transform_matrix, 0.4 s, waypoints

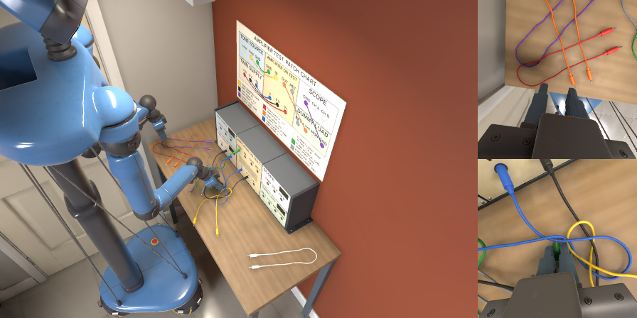R 454 -90 19, 48 -13 -87, -27 -96 0, 11. L 316 258 151, 14 0 -99, -1 -100 0, 30. Base. Camera 19 -981 1318, 35 57 -74, 85 -52 0
right matrix: 0.835 -0.271 0.478 0.454 -0.236 -0.963 -0.134 -0.090 0.497 0.000 -0.868 0.019; gripper: 0.011
left matrix: 0.991 -0.010 0.136 0.316 -0.010 -1.000 -0.002 0.258 0.136 0.001 -0.991 0.151; gripper: 0.030
base: 0.000 0.000 0.000

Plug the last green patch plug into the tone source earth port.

right matrix: 0.838 -0.258 0.481 0.429 -0.224 -0.966 -0.128 -0.083 0.498 -0.001 -0.867 0.071; gripper: 0.000
left matrix: 0.991 -0.010 0.136 0.315 -0.010 -1.000 -0.002 0.258 0.136 0.001 -0.991 0.151
